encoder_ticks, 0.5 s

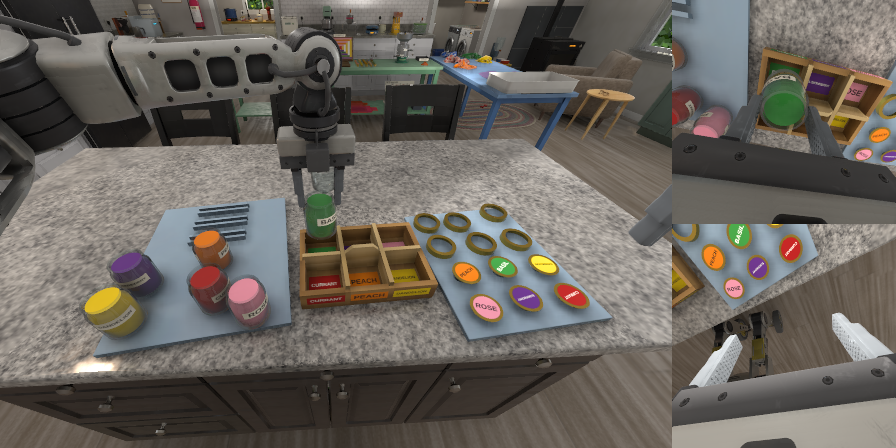R joints 119 72 -92 112 -71 110 -137, 357 -330 248, 0 0 -100, 0 -100 0, 110. L joints 103 26 -97 86 -78 90 74, 483 99 158, 0 0 -100, 26 -97 0, 53. Torso joints 355. Base. Head 9 42. Camera 123 13 426, 74 12 -67, 16 -99 0
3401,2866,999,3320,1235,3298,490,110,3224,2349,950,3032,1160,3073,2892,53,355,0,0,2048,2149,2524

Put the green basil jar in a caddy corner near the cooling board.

3401,2867,999,3321,1234,3298,490,110,3177,2353,927,3046,1119,3025,2899,43,355,0,0,2048,2151,2524
